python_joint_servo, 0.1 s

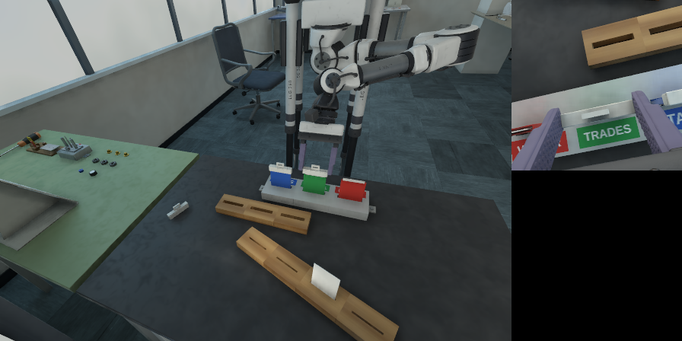R joints -71 99 91 138 114 69 -67, 680 2 116, 52 -5 -85, -10 -99 0, 67. Torso joints 611. Base. Camera 1205 16 523, -74 -27 -62, -27 96 -9
arm.servo_j([-1.245, 1.726, 1.581, 2.405, 1.981, 1.204, -1.176])
arm.gripper.move(0.067)
torso.move(0.611)
base.move(0.000, 0.000, 0.000)

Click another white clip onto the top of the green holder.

arm.servo_j([-1.241, 1.713, 1.606, 2.406, 2.010, 1.200, -1.184])
arm.gripper.move(0.059)
